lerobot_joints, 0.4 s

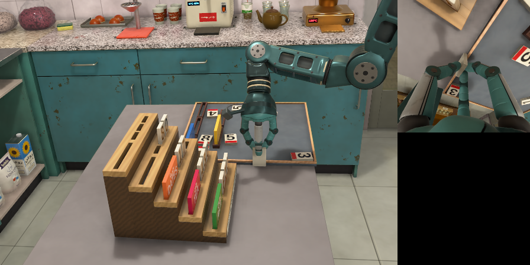R joints 2 10 89 41 -107 85, 422 57 57, 0 0 -100, 22 -98 0, 8, tips 0 -15 154, 10 6 151, -9 5 151. Torso joints 833. Base. Camera 179 1066 644, 34 -82 -46, -93 -35 -6
{"j1.pos": 2.0, "j2.pos": 10.2, "j3.pos": 89.4, "j4.pos": 40.6, "j5.pos": -106.9, "j6.pos": 85.2, "grip.pos": 5, "thumb_x.pos": 0.0, "thumb_y.pos": -15.1, "thumb_z.pos": 153.6, "index_x.pos": 9.6, "index_y.pos": 5.6, "index_z.pos": 151.2, "middle_x.pos": -9.3, "middle_y.pos": 5.4, "middle_z.pos": 151.4, "t1.pos": 833.4, "forward.pos": 0.0, "left.pos": 0.0, "turn_left.pos": 0.0}

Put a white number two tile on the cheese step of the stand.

{"j1.pos": 0.2, "j2.pos": 9.0, "j3.pos": 100.2, "j4.pos": 40.2, "j5.pos": -112.3, "j6.pos": 81.9, "grip.pos": 0, "thumb_x.pos": 0.0, "thumb_y.pos": -3.0, "thumb_z.pos": 148.3, "index_x.pos": 3.3, "index_y.pos": 1.4, "index_z.pos": 147.9, "middle_x.pos": -1.5, "middle_y.pos": 0.5, "middle_z.pos": 146.4, "t1.pos": 833.4, "forward.pos": 0.1, "left.pos": 0.0, "turn_left.pos": 0.0}
